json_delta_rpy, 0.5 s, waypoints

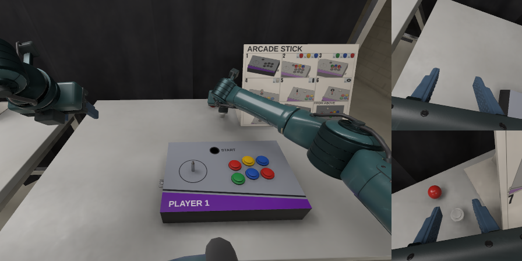R 737 -34 65, 74 -7 -67, -9 -100 0, 54. L 436 329 200, 59 15 -79, 24 -97 0, 60. Base. Camera 114 10 454, 76 9 -65, 11 -99 0

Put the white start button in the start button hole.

{"right": {"position": {"x": 6.6, "y": 4.5, "z": -35.7}, "rotation": {"roll": 0.5, "pitch": -0.3, "yaw": 0.0}}, "left": {"position": {"x": 0.3, "y": -0.5, "z": 0.7}, "rotation": {"roll": 0.0, "pitch": 0.0, "yaw": -0.2}}, "base": {"forward": -0.1, "left": -0.1, "turn_left": 0.0}}
